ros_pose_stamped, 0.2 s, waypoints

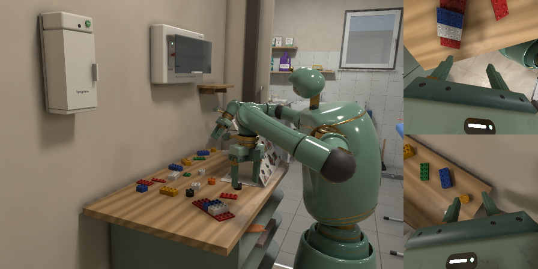R 630 -384 905, 49 29 -82, 49 -87 -1, 49. L 412 418 932, 1 1 -100, -72 -70 -1, 77. Base. Camera 377 1385 1276, 18 -96 -20, -98 -19 2
right_pose: {position: {x: 0.6301, y: -0.3841, z: 0.9046}, orientation: {x: -0.924, y: -0.241, z: -0.285, w: 0.080}}
right_gripper: {position: 0.0493}
left_pose: {position: {x: 0.4116, y: 0.4179, z: 0.9323}, orientation: {x: -0.921, y: 0.389, z: 0.000, w: 0.006}}
left_gripper: {position: 0.0773}
base: {forward: 0.0000, left: 0.0000, turn_left: 0.000}

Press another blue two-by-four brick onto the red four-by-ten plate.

right_pose: {position: {x: 0.6355, y: -0.3842, z: 0.8905}, orientation: {x: -0.918, y: -0.248, z: -0.298, w: 0.086}}
left_pose: {position: {x: 0.4114, y: 0.4180, z: 0.9323}, orientation: {x: -0.921, y: 0.388, z: 0.000, w: 0.006}}
base: {forward: 0.0000, left: -0.0002, turn_left: 0.000}
